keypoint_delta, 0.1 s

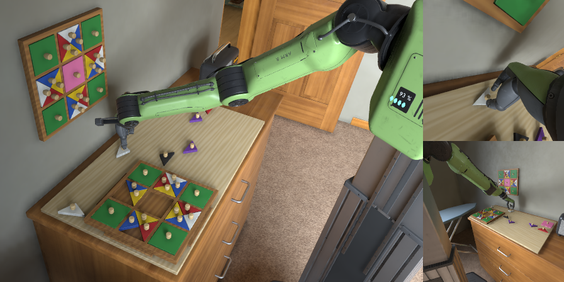R -197 746 921, 0 100 3, -27 -3 96, 13, tips 15 27 125, 15 67 126, 6 43 74, -10 40 66. Base. Camera 802, 7 61 79, 99 -11 0

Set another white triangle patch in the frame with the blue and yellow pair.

R500515502501499492497500500t500499500i500500500m500500500r500500500 B500500500
